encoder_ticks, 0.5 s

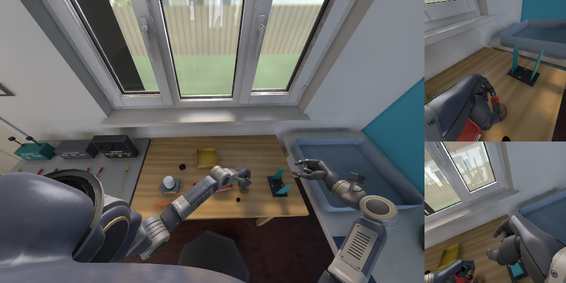R joints 90 12 -61 105 63 -74 10, 468 -238 271, 21 79 -57, 97 -26 0, 17, tips 15 24 125, 15 69 125, 6 43 74, -10 40 66, -21 39 60. L joints 1 7 -34 81 18 -44 21, 438 -76 79, -12 -45 -89, -97 25 0, 7, tips 18 -31 107, 18 -61 108, 7 -45 64, -10 -43 56, -22 -42 51. Torso joints 692. Base. Camera 106 19 788, 61 17 -78, 27 -96 0
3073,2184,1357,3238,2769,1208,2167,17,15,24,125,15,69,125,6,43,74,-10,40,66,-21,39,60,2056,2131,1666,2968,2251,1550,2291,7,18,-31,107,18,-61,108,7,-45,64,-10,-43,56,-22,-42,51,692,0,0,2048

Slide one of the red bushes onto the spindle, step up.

3074,2184,1357,3238,2769,1208,2167,18,15,23,125,15,69,125,7,43,75,-10,40,67,-21,39,60,2050,2135,1664,2883,2277,1630,2260,0,18,-34,105,19,-56,106,7,-45,63,-10,-43,56,-22,-42,51,692,0,0,2048
